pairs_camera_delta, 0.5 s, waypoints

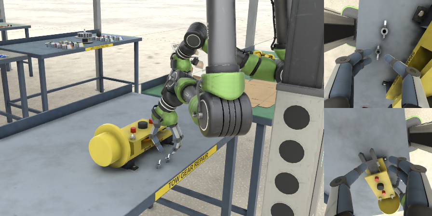R 68 -58 1367, -2 95 32, 66 25 -70, 48, tips 0 -33 145, 12 32 147, -12 32 146. L 17 137 1206, 7 96 28, -91 -5 41, 27, tips 0 23 145, 12 -21 147, -12 -21 146. Base. Camera 565, 2 -95 -32

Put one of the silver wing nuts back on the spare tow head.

R: position x=+0 y=+0 z=-1 grip=-1 thumb thumb_x=+0 thumb_y=+0 thumb_z=+0 index index_x=+0 index_y=+0 index_z=+0 middle middle_x=+0 middle_y=-1 middle_z=+0 | L: position x=+0 y=+28 z=+11 rotation rx=+0.0 ry=-1.0 rz=-0.4 grip=+1 thumb thumb_x=+0 thumb_y=+0 thumb_z=+0 index index_x=+0 index_y=+0 index_z=+0 middle middle_x=+0 middle_y=+0 middle_z=+0 | base forward=+0 left=-1 turn_left=+0.0
